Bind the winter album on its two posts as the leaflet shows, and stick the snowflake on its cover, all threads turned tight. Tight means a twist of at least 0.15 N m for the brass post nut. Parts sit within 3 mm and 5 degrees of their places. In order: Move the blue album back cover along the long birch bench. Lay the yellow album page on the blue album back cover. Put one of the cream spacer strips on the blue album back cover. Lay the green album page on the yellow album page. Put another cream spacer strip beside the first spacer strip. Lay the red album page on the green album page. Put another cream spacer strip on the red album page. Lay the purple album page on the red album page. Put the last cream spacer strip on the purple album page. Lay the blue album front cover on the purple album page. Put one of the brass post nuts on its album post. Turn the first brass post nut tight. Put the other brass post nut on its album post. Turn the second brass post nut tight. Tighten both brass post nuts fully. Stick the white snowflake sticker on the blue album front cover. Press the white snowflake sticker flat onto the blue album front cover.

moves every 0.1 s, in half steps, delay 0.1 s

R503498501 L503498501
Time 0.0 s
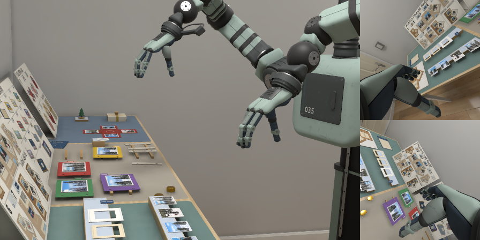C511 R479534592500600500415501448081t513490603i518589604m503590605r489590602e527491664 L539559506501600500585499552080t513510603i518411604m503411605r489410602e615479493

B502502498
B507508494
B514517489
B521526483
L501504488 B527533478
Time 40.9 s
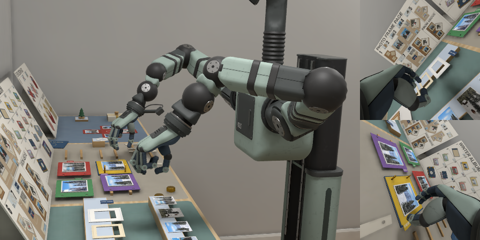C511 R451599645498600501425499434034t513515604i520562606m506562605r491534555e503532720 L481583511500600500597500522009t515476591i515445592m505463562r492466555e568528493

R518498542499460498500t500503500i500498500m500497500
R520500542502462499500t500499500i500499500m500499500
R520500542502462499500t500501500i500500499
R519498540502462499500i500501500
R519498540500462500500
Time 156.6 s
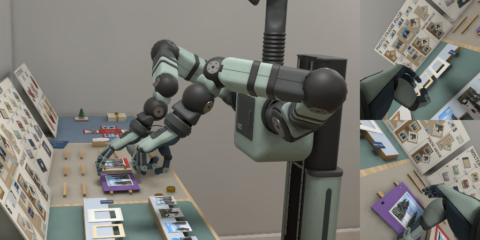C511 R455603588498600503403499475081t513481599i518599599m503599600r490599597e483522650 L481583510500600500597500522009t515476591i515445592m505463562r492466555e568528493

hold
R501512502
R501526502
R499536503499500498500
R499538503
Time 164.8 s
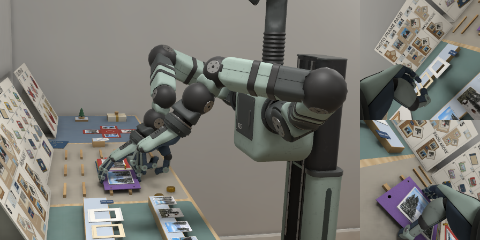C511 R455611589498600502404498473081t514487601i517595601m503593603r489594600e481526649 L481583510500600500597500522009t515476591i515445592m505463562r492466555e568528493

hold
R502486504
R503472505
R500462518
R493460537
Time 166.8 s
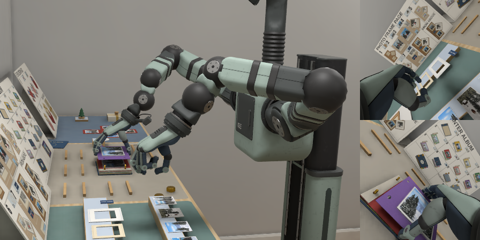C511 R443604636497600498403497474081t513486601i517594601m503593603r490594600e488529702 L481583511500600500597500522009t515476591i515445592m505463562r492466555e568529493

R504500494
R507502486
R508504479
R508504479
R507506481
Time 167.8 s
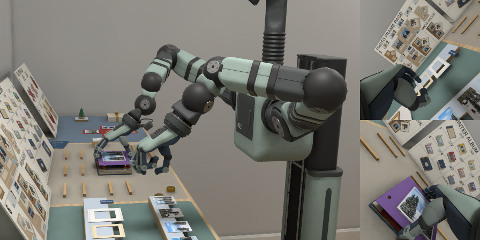C511 R444608630497600498403497474081t513486601i517594601m504593603r490594600e485529695 L481583511500600500597500522009t515476591i515445592m505463562r492466555e568529493

R503510501
R503508501
hold
R501502502
hold
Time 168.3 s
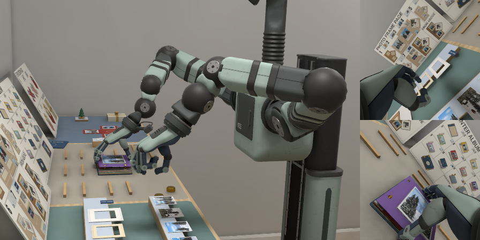C511 R444610630497600498403497474081t513486601i517594601m504593603r490594600e484530695 L481583511500600500597500522009t515476591i515445592m505463562r492466555e568529493

hold
R503504501
R503508501t499510503i500493503m500496501r500497501
Rt500503501i500498501m500499500r500499500
R501502502t500500499i500500499m500501500r500501500
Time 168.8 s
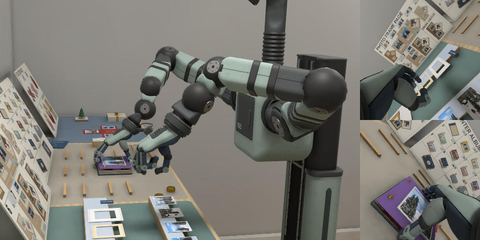C511 R444611630498600498403497474081t513485601i517595601m504593603r489594600e484530695 L481583511500600500597500522009t515476591i515445592m505463562r492466555e568529493

Rt500500499i500500499m500501499r500501499
Rt500499499i500501499m500501499r500501499
Rm500501499r500501499
Rt497497499i500503498m500503498r500503498
Rt498497498i500503498r500503498
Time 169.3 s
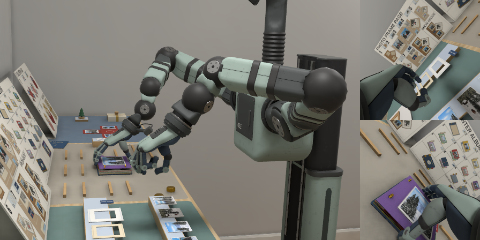C511 R444611630498600498403497474081t513483600i518597599m504596602r489596598e484531695 L481583511500600500597500522009t515476591i515445592m505463562r492466555e568529493

Rt499497499i500502499
Rt501498499m500502499r500502499
R503496501
R503488501
R503474501
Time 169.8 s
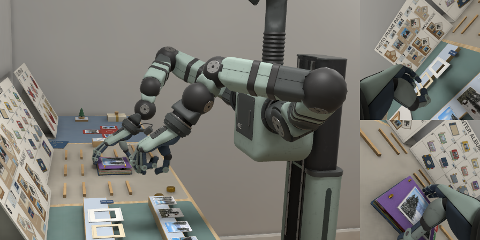C511 R444610630497600498403497474081t512480598i518599598m504599600r489599597e484530695 L481583511500600500597500522009t515476591i515445592m505463562r492466555e568529493

R503458501
R501448502
R502452504
R503464501
R503482501
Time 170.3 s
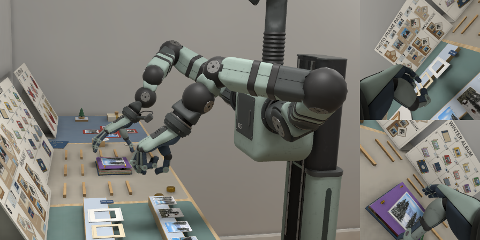C511 R444599631497600498403497474081t512480598i518599598m504599600r489599597e488524696 L481583511500600500597500522009t515476591i515445592m505463562r492466555e568529493

hold
hold
R501498502
Rt500501501i499499502m500494501r500499500
Rt501504502i498496503m500473500r500484503
Rt500507504i496492504m501447483r501451495
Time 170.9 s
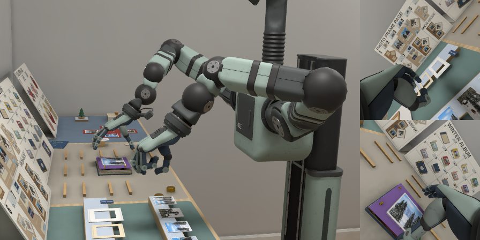C511 R444599631497600499403497474081t512481599i517598600m504589601r489595598e488524696 L481583511500600500597500522009t515476591i515445592m505463562r492466555e568529493

Rt501508504i496491504m501448465r502439470
Rr502456460
Rt500504502r502482466
Rm501497492
Rm501499495r500500494
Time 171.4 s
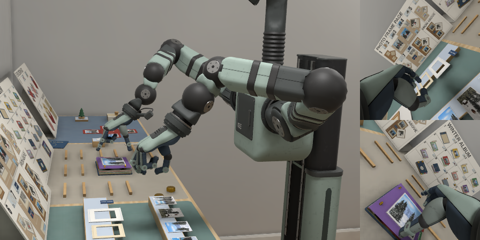C511 R444599631497600498403497474062t513489603i513589604m505537566r492534558e488524696 L481583511500600500597500522009t515476591i515445592m505463562r492466555e568529493

R502500504t500506502i500498501r500500497
R503500510500496500500t500509500i500495502
R505500520500490500500t500511496i500492501
R507498534497482499500t500511490i500490496e520528557
R509498547497474499500t500510488i500490491e533536575
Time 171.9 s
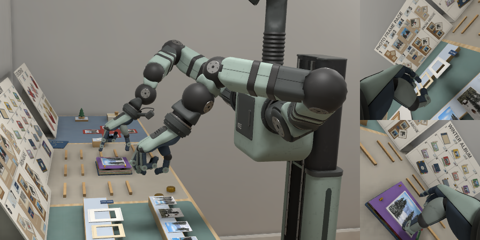C511 R445599634498600498405497468043t513502600i513579605m505537563r492534555e490526703 L481583510500600500597500522009t515476591i515445592m505463562r492466555e568529493

R511500559499468498500t500509490i500491487e545544585
R512500567499464498500t501510494i500491490
R511498570497462499500t501509498i501491495
R511498570497462499500t500503499
R513500569499462498500t500503500
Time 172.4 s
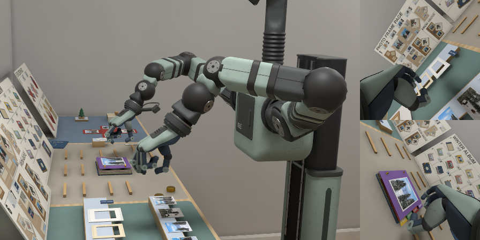C511 R448599651500600496420497440023t513515591i514565592m505537563r492534555e505538724 L481583511500600500597500522009t515476591i515445592m505463562r492466555e568529493

R512500567501462497500t500500499
R512498567501462497500t500501500i500497499m500500499
R512500567499460498500t500498500i500498500m500499500
R513500569499460498500t500501500i500498500
R512500567501462497500t500502499i500497499m500500499
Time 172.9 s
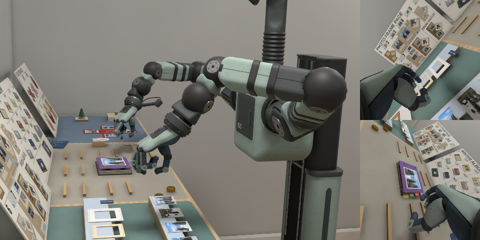C511 R451599669503600495446498416021t513515590i514562592m505536563r492534555e515546731 L481583511500600500597500522009t515476591i515445592m505463562r492466555e568529493

R512498567501462497500t500501500i500499500m500501500
R512500567501462497500t500501500i500499500
R512498567501462497500i500501501m500500501
R512498567501460497500i500501500
R512500567501460497500
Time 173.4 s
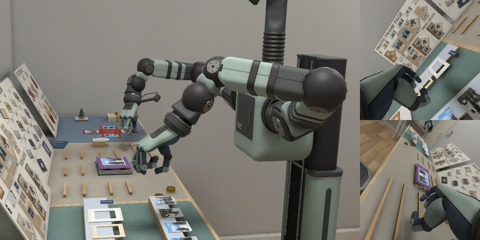C511 R453599687507600497478499402019t513518590i514561592m505537563r492534555e514544731 L481583511500600500597500522009t515476591i515445592m505463562r492466555e568528493

R511500566501460497500e467454472
R513498565504462498500e461440461
R514498566504462498500e456434450
R511498561502464499500e455436442
R509498556502468499500e459438438
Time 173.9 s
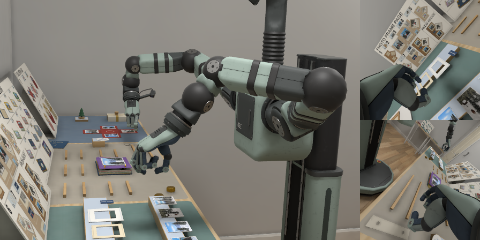C511 R456599704509600500512499401019t513518590i514561591m505537563r492534555e504530720 L481583511500600500597500522009t515476591i515445592m505463562r492466555e568528493

R510506553502470499500e468454447
R513520549502472499500e473480462
R511534537502480499500e480502481
R506536517e489512496
R504526505502498499500e495510503
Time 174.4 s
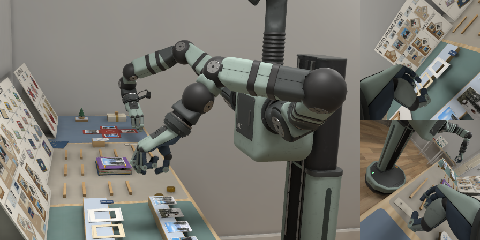C511 R458605714510599503532500405019t513518590i514561591m505537563r492534555e499525713 L481583511500600500597500522009t515476591i515445592m505463562r492466555e568529493

R504512500e498504501
R502502499
hold
hold
hold
hold
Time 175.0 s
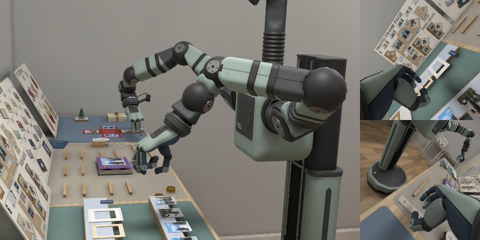C511 R458607714510599504532500405019t513518590i514561591m505537563r492534555e499526713 L481583511500600500597500522009t515476591i515445592m505463562r492466555e568529493

R504498498
hold
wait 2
R503512496
R501524493
R501532493
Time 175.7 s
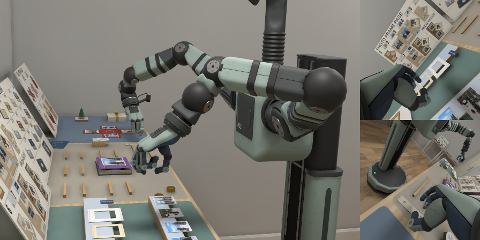C511 R458608713510599504532500405019t513518590i514561591m505537563r492534555e499527714 L481583511500600500597500522009t515476591i515445592m505463562r492466555e568529493

R501534493498498501500e497512504
R502532495
R503522496
hold
R502502499
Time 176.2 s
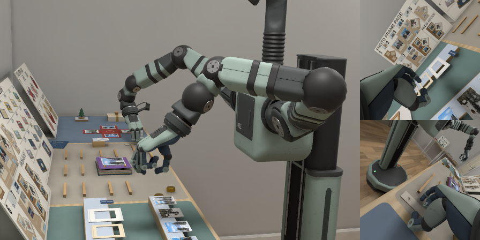C511 R458616712510599503532499405019t513518590i514561591m505537563r492534555e498530714 L481583511500600500597500522009t515476591i515445592m505463562r492466555e568529493

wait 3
R503500501
hold
R503502501
hold
hold
Rt501501501i500499501
Rt501505501i500496501
hold
Rt501504500i501495500
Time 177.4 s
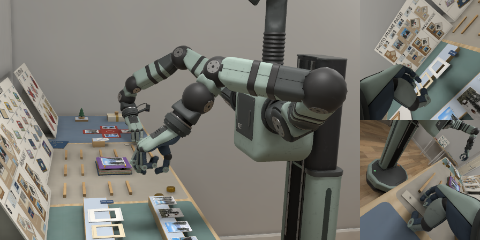C511 R458616712510599503532499405016t514520591i514559591m505537563r492534555e498530715 L481583511500600500597500522009t515476591i515445592m505463562r492466555e568529493

Ri500495500
Ri500495500
Rt500502500i500495500
Rt500503500i500495500
Rt500503500i500495500
